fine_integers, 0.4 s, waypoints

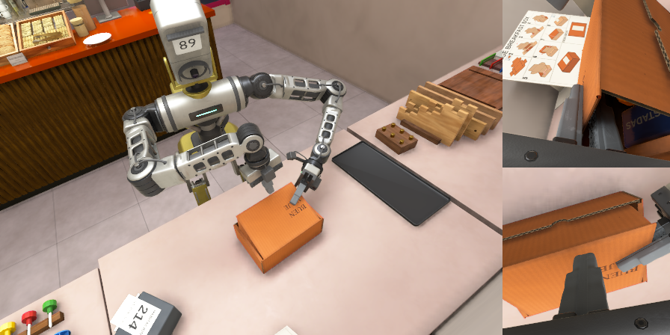R 415 93 177, 7 15 -99, -21 97 14, 0. L 449 157 114, 58 -80 -17, -36 -6 -93, 8. Base. Camera 917 -79 829, -67 17 -72, 36 93 -12
41517,9293,17659,-3070,30305,2239,0,44938,15662,11382,-10477,20149,-18896,793,0,0,0

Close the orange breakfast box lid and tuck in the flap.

42504,9305,17558,-3077,30279,2235,0,44932,15620,11195,-10564,20123,-19016,0,6,0,-2
